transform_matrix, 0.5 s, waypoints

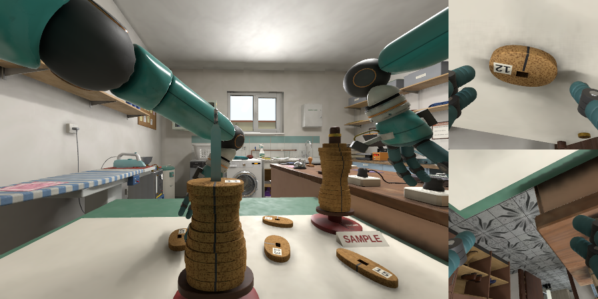R 476 -400 170, -14 -45 -88, 91 -40 6, 94, tips 0 -56 145, 12 55 146, -12 54 146. L 586 81 55, -8 46 -88, -96 -28 -6, 91, tips 0 55 145, 12 -53 146, -12 -54 146. Base. Head -1 0. Camera 192 -2 233, 100 -2 0, -2 -100 0
right matrix: 0.383 0.913 -0.140 0.476 0.798 -0.403 -0.448 -0.400 -0.465 0.060 -0.883 0.170; gripper: 0.094; thumb: 0.000 -0.056 0.145; index: 0.012 0.055 0.146; middle: -0.012 0.054 0.146
left matrix: 0.276 -0.958 -0.081 0.586 -0.843 -0.281 0.459 0.081 -0.462 -0.058 -0.885 0.055; gripper: 0.091; thumb: 0.000 0.055 0.145; index: 0.012 -0.053 0.146; middle: -0.012 -0.054 0.146
base: 0.000 0.000 0.000
head: -0.020 0.000

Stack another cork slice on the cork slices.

right matrix: 0.383 0.913 -0.141 0.477 0.798 -0.403 -0.448 -0.400 -0.466 0.059 -0.883 0.169; middle: -0.012 0.055 0.146
left matrix: 0.294 -0.951 -0.101 0.584 -0.835 -0.306 0.457 0.096 -0.465 -0.050 -0.884 0.026; gripper: 0.092; index: 0.012 -0.054 0.146
head: -0.020 -0.001
